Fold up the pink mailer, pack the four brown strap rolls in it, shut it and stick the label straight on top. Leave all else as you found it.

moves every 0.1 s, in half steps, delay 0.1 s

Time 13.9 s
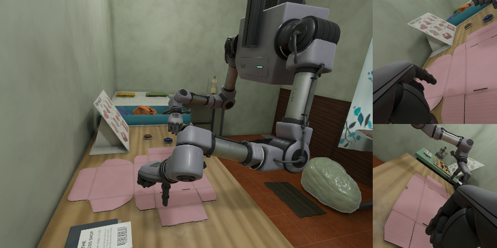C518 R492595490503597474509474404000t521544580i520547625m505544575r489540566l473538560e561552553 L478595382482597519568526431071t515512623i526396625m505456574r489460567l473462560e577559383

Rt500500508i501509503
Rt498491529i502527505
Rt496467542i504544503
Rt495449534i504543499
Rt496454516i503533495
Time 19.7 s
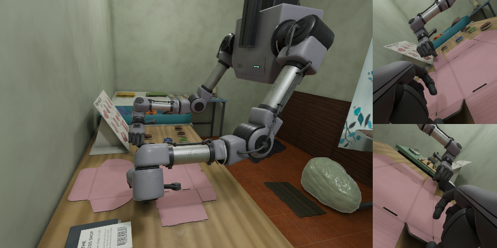C518 R447602466507592462517461410022t515520607i523570609m505544574r489540566l473538560e514552519 L468602391486592536532539414023t515482608i523429610m505456574r489460566l473462560e550550386

R518482445482500495500 L489482561518500505500t501493500
R523492436 L488494568510500502500t500498501
R524506434t500498503 L486506569t500502503
R522518434t500496503 L487518566t500504503
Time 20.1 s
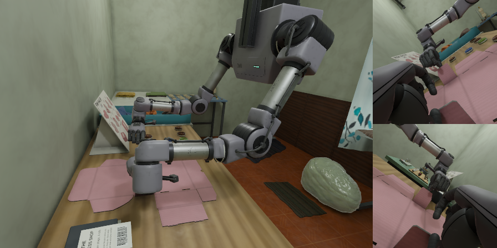C518 R450597455509587451516451415012t516529604i523570609m505544574r489540566l473538560e516554515 L465597403482587546531549418012t516470605i523429610m505456574r489460566l473462560e550551390

R516528440t500496503 L483528559t500505502
R513538448t500496503 L483538554t500505501
R514548458t499496502 L489548543t499505501
R510552469t499497502 L492552530
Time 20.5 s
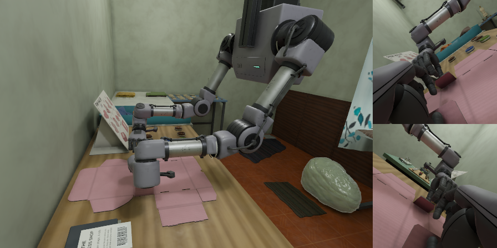C518 R454603442510587451516450415017t516525608i523570609m505544574r489540566l473538560e518553505 L462603416482587547531550419017t516475608i523429610m505456574r489460566l473462560e547551399

R506536484t499497501 L496534515t499503501
L498514505
hold
Rt499499499 L503504501
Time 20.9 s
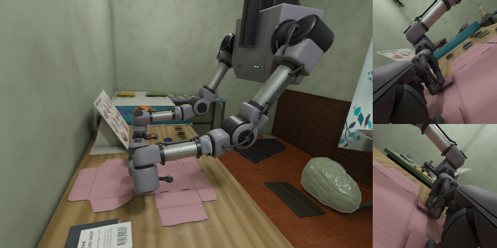C518 R455610438509587451516450415020t516522610i523570609m505544574r489540566l473538560e516552502 L461610420482587546531550419020t516478609i523429610m505456574r489460566l473462560e543549400

Rt500500499
hold
hold
R501496502t499499500 L502496499
R498460505500500500500 L502460495500500500500t499500500
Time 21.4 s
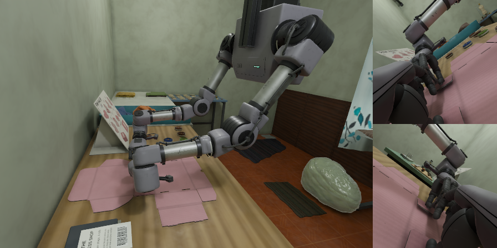C518 R455610438509587452516451414019t516522609i523570609m505544574r489540566l473538560e516552501 L461610420482587546531549418020t515478609i523429610m505456574r489460566l473462560e544550401

R497418512503500501500 L506420489499500498500
R504402522505500502500 L516404482495500498500t500499500
R514408535507500501500t500501500 L531408477492500497500
R535444556512500501500 L559442470489502494500
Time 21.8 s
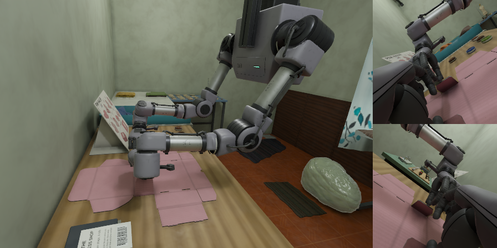C518 R455596441508588453516453413020t515521609i523570609m505544574r489540566l473538560e521555503 L462596417483588544531547418020t515478609i523429610m505456574r489460566l473462560e549553402

R553476575516500501500 L584474463486502493500
R566498584518498500500 L599498462486500493500
R569502585519498502500 L601504461485500492500
R566504584517500503500 L599504462483500492500
